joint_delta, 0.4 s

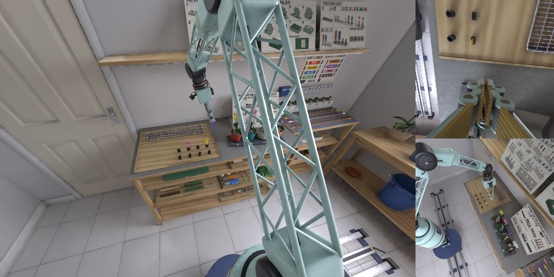R joints -4 38 91 -20 54 109, 854 -34 224, -1 -28 -96, 100 -4 0, 1. Torso joints 155. Camera 62 190 744, 74 -18 -65, -24 -97 0

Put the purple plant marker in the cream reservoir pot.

R563468530486492460499
